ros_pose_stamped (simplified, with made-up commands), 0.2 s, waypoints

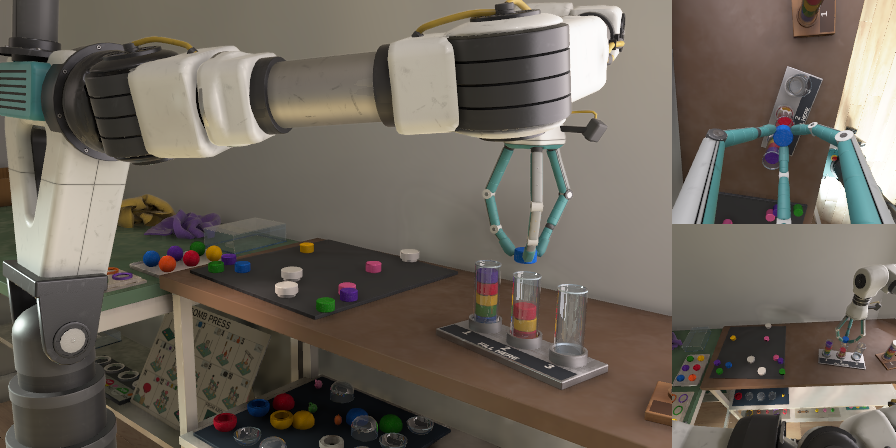R 526 -384 148, 0 1 -100, -95 31 0, 27, tips 0 -20 199, 16 9 200, -18 10 200. Base. Camera -293 -916 388, 64 73 -21, 75 -66 0
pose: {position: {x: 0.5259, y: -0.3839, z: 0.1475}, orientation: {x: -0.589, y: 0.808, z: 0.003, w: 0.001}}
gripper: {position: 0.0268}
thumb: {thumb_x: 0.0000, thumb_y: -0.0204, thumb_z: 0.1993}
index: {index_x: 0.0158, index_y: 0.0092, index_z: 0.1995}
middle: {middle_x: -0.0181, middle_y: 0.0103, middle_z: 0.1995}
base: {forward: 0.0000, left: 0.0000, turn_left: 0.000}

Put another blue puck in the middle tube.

pose: {position: {x: 0.5264, y: -0.3879, z: 0.1406}, orientation: {x: -0.589, y: 0.808, z: 0.000, w: 0.000}}
gripper: {position: 0.0114}
thumb: {thumb_x: 0.0000, thumb_y: -0.0165, thumb_z: 0.1984}
index: {index_x: 0.0110, index_y: 0.0065, index_z: 0.1982}
middle: {middle_x: -0.0128, middle_y: 0.0070, middle_z: 0.1983}
base: {forward: 0.0001, left: -0.0002, turn_left: 0.000}
